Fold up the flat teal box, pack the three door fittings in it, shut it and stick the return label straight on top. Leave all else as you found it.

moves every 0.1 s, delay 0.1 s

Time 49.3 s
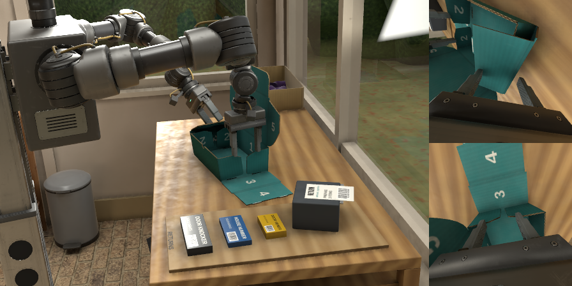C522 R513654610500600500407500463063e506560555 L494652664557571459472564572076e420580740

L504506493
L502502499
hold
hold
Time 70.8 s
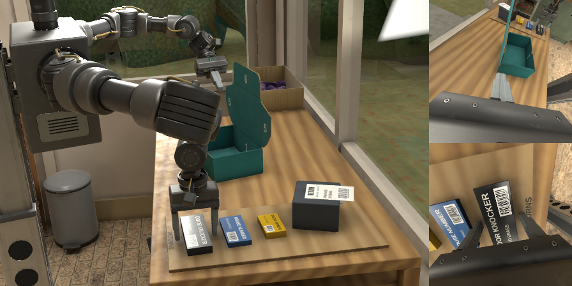C522 R478669525498600500401498484068e482573471 L497629696528557423406500467000e412575744

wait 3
R500500500500500500495
hold
hold
R500486500501500504500
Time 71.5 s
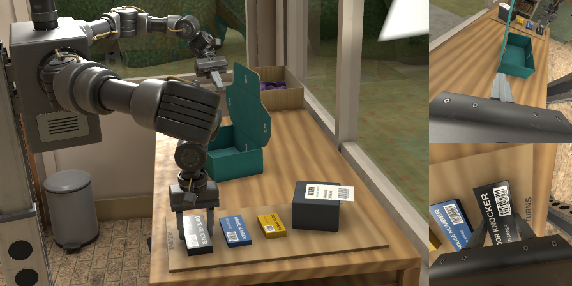C522 R478669525498600500401498484057e482573471 L497629696528557423406500467000e412575744

R500469500502500509500
R501448502502499512500
R502437508502499511500
R510446528501497506500e514466519
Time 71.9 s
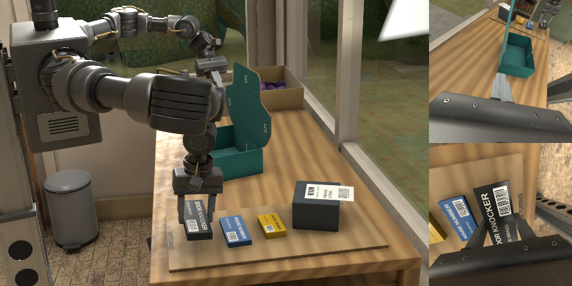C522 R478656525487599502402487483057e479568468 L497629696527557423406500467000e412575744

R519465549500495500500e534467544
R527484565499494496500e547472567
R530495572499493493500
R529500572500493492500
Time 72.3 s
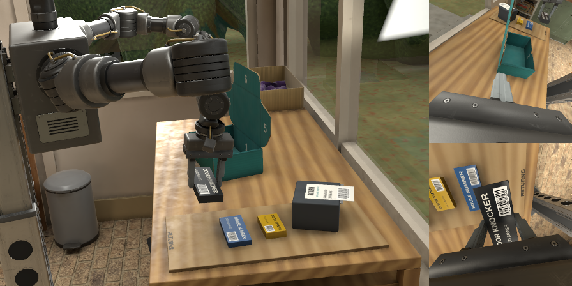C522 R488644548488599501404489476057e494555490 L497629696528557423406500467000e412575744

R526502571500493492500
R523501572500494492500
R519500574500495493500e518495578
R511500576e511496576
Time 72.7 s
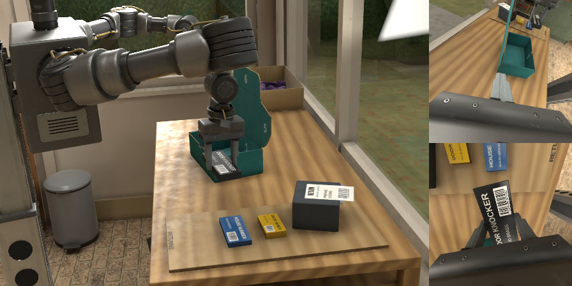C522 R497645575498600499405498468057e504553520 L497629696527557423406500467000e412575744

R504499577501499497500e504497576
R498499577e499500575
R496499576e493501575
R495499576e488503573
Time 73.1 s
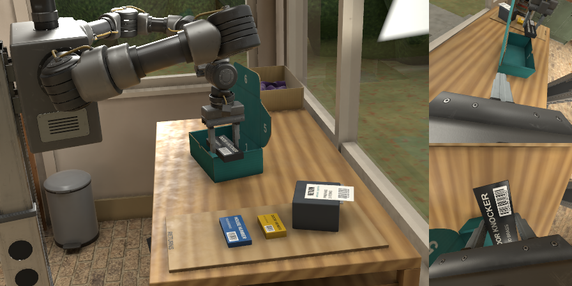C522 R497645605500600500406500467057e505552550 L497629696528557423406500467000e412575744

R496500575e483505571
R496508569e481511565
R497516559e481517557
R498515536e487514536
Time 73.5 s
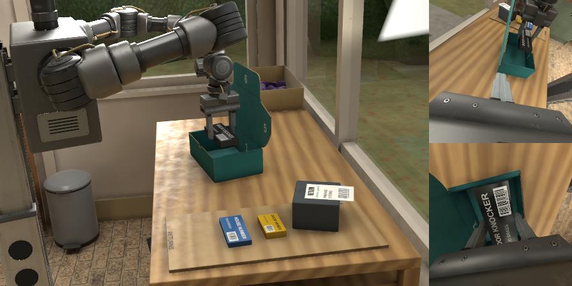C522 R495647630500600499406499467057e500554570 L497629696528557423406500467000e412575744

R500506514
hold
hold
hold
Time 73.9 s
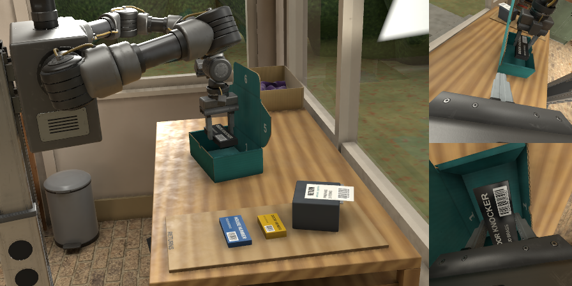C522 R495650636500600500406500467057e497558579 L497629696527557423406500467000e412575744

hold
R500499501
R500499501
hold
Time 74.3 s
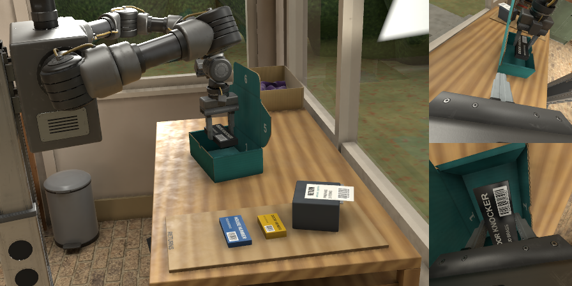C522 R495650636500600500406500467057e497558579 L497629696527557423406500467000e412575744

hold
hold
R500499500
hold
R500506500
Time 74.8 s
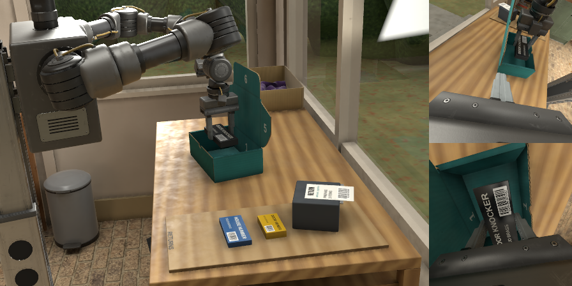C522 R495650636500600500406500467057e497558579 L497629696527557423406500467000e412575744

R500520499500499500500
R500533499
R500538499
R500534500
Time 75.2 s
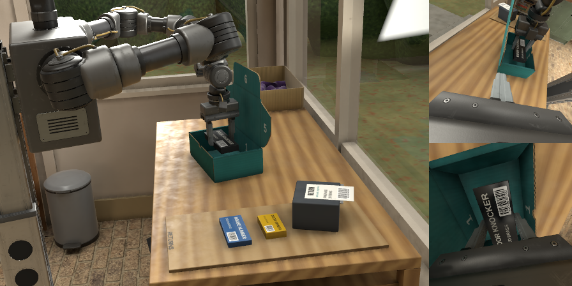C522 R495657636500600500406500466057e497563580 L497629696528557423406500467000e412575744

R500526500
R500519500
R500514499
R499511499500500500510
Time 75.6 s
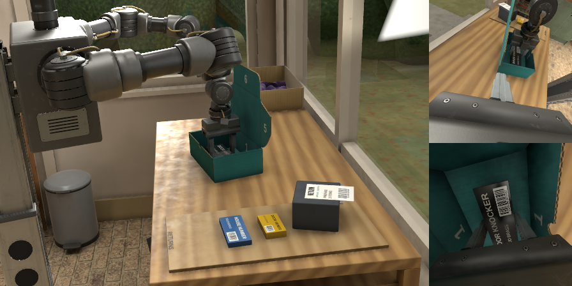C522 R495668636500600500406500466057e497571581 L497629696527557423406500467000e412575744

R500505499500500500509
R500501500
hold
hold
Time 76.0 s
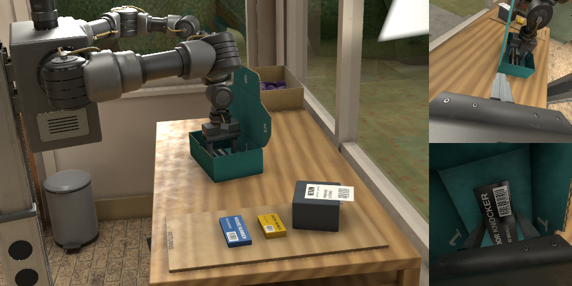C522 R495671636500600500406500467066e497574582 L497629696527557423406500467000e412575744

hold
hold
hold
R499500499
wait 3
R500482500e500483499
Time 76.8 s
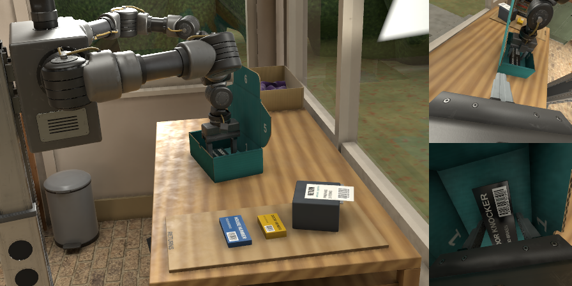C522 R495671636500600500406500466066e497574581 L497629696527557423406500467000e412575744

R500462499
R501442498
R501436491
R505449470500502500500
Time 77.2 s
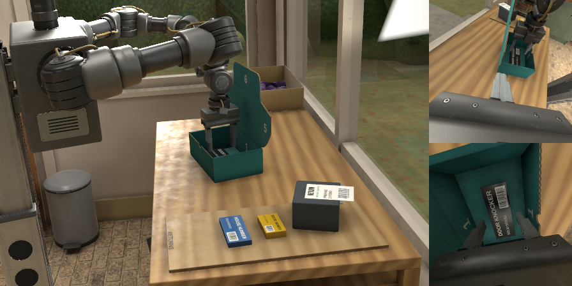C522 R495653635500600500406500466066e497560578 L497629696527557423406500467000e412575744

R510470447500503500512
R514489430499503501500e520487434
R515497425500503501500e517492429
R514500424500503501500e512495428
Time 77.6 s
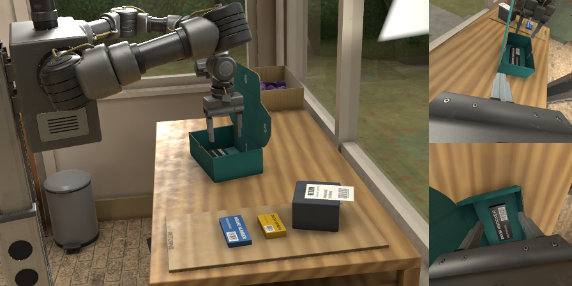C522 R500645612500600500405500470078e504553555 L497629696527557423406500467000e412575744

R513501425499504500500
R511500427499503500500
R509500426499503500500
R504501425500503501500e491502426
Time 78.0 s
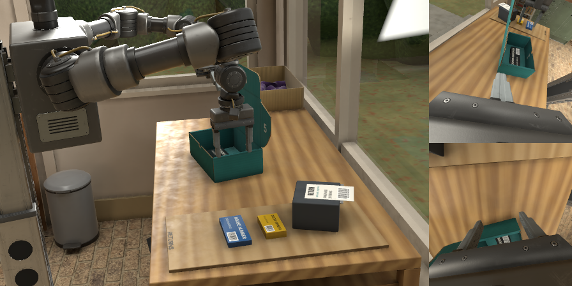C522 R504645583501600500403501474078e505553526 L497629696528557423406500467000e412575744

R500502423500504501500e485503426
R496503425500504500500e479503427
R494503425499504500500
R492502426499504500500
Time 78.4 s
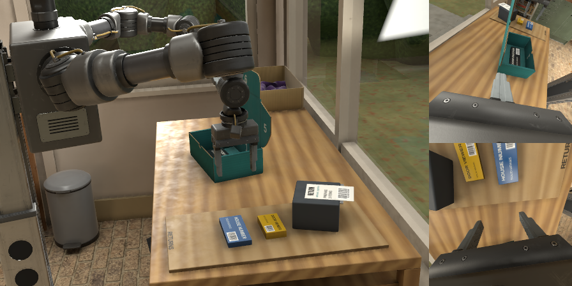C522 R504646557500600501402500479078e500554504 L497629696527557423406500467000e412575744

R492505429500504500500
R494522441
R496536457499502500500
R498531477
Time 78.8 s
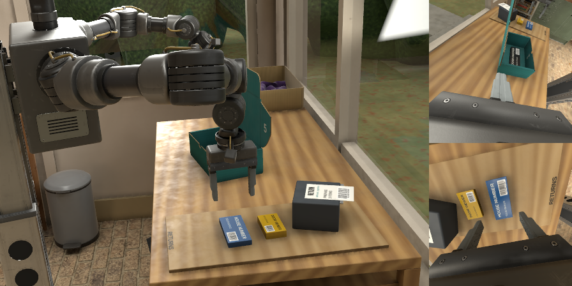C522 R501653530500600500401500483078e485563476 L497629696528557423406500467000e412575744

R500514492
R500502500500500500500
R499499501
hold
